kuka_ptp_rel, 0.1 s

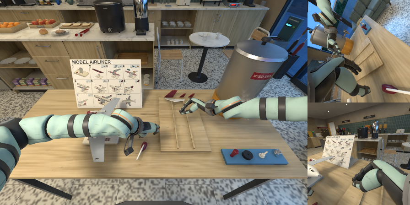R joints 78 69 -99 106 29 -2 119, 497 -130 178, -10 74 -67, 99 14 0, 0, tips 11 34 103, 19 40 105, 4 41 105. L joints 61 44 -71 120 59 -69 39, 406 23 131, 24 10 -96, -37 93 0, 43, tips 13 -11 105, 18 -67 105, 3 -67 105. Torso joints 319. Base. Head 0 42. Camera 105 -1 631, 70 0 -71, 0 -100 0

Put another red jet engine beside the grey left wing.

L: PTP_REL {A1 -0.13, A2 1.28, A3 -1.01, A4 -0.77, A5 1.66, A6 4.45, A7 -7.35}
L: GRIP(43.4)
